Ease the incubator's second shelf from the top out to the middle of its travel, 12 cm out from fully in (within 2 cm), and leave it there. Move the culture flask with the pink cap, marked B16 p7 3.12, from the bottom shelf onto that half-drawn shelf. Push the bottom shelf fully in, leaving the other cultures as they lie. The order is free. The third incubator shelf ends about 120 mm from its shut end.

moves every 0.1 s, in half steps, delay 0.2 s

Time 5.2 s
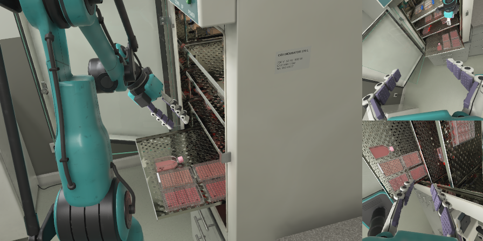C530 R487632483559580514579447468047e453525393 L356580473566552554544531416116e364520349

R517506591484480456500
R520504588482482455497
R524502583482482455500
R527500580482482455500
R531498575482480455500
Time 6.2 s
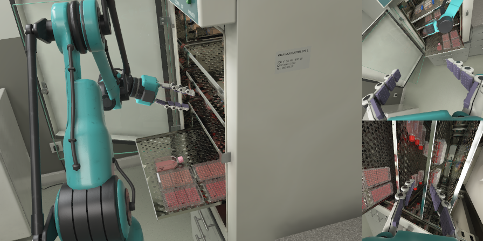C530 R496634517591535521535407502044e448549429 L355580473566552554544531416116e364520349

R566512517
R555510511
R534504506
R516502502
hold
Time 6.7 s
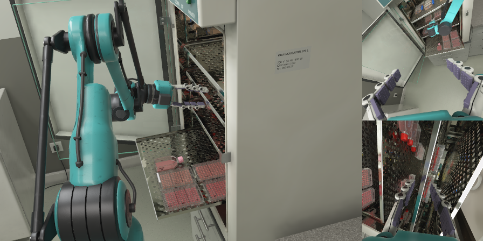C530 R509637523594526524525403507044e452555433 L356580473566552554544531416116e364520349

hold
hold
R499496497500500500464
hold
hold
hold
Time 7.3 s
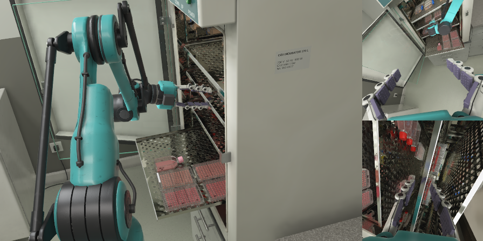C530 R510638523594526524525403507042e453555434 L356580473566552554544531416116e364520349

R501496498
hold
hold
hold
R481498493
